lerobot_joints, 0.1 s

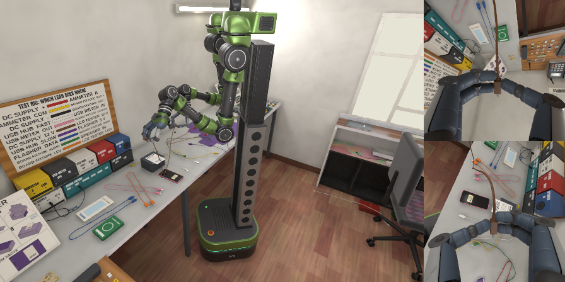R joints -21 -21 133 33 -106 37, 359 -31 1101, 53 37 -77, 84 -36 41, 6, tips 0 -13 127, 12 10 129, -12 10 130. L joints 4 -1 136 -48 -104 -81, 498 346 1232, 63 18 -76, -36 93 -8, 6, tips 0 18 127, 12 -5 129, -12 -5 130. Torso joints 826. Base. Camera 353 1277 1757, -15 -85 -50, -99 16 2
{"right_j1.pos": -20.7, "right_j2.pos": -20.6, "right_j3.pos": 133.4, "right_j4.pos": 33.1, "right_j5.pos": -106.2, "right_j6.pos": 37.1, "right_grip.pos": 5, "right_thumb_x.pos": 0.0, "right_thumb_y.pos": -13.1, "right_thumb_z.pos": 126.8, "right_index_x.pos": 11.5, "right_index_y.pos": 9.6, "right_index_z.pos": 129.1, "right_middle_x.pos": -11.5, "right_middle_y.pos": 10.0, "right_middle_z.pos": 130.4, "left_j1.pos": 3.7, "left_j2.pos": -0.7, "left_j3.pos": 135.7, "left_j4.pos": -47.5, "left_j5.pos": -103.9, "left_j6.pos": -80.8, "left_grip.pos": 5, "left_thumb_x.pos": 0.0, "left_thumb_y.pos": 17.6, "left_thumb_z.pos": 126.7, "left_index_x.pos": 11.5, "left_index_y.pos": -5.1, "left_index_z.pos": 129.4, "left_middle_x.pos": -11.5, "left_middle_y.pos": -5.4, "left_middle_z.pos": 130.3, "t1.pos": 825.6, "forward.pos": 0.0, "left.pos": 0.0, "turn_left.pos": 0.0}

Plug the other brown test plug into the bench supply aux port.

{"right_j1.pos": -20.7, "right_j2.pos": -20.6, "right_j3.pos": 133.5, "right_j4.pos": 33.1, "right_j5.pos": -106.2, "right_j6.pos": 37.1, "right_grip.pos": 0, "right_thumb_x.pos": 0.0, "right_thumb_y.pos": -8.9, "right_thumb_z.pos": 124.9, "right_index_x.pos": 11.5, "right_index_y.pos": 6.1, "right_index_z.pos": 127.2, "right_middle_x.pos": -11.5, "right_middle_y.pos": 5.2, "right_middle_z.pos": 127.8, "left_j1.pos": 3.8, "left_j2.pos": -1.7, "left_j3.pos": 134.4, "left_j4.pos": -48.0, "left_j5.pos": -102.2, "left_j6.pos": -80.0, "left_grip.pos": 0, "left_thumb_x.pos": 0.0, "left_thumb_y.pos": 13.2, "left_thumb_z.pos": 125.2, "left_index_x.pos": 11.5, "left_index_y.pos": -2.0, "left_index_z.pos": 127.1, "left_middle_x.pos": -11.5, "left_middle_y.pos": 0.2, "left_middle_z.pos": 126.9, "t1.pos": 825.6, "forward.pos": 0.0, "left.pos": -0.1, "turn_left.pos": 0.0}
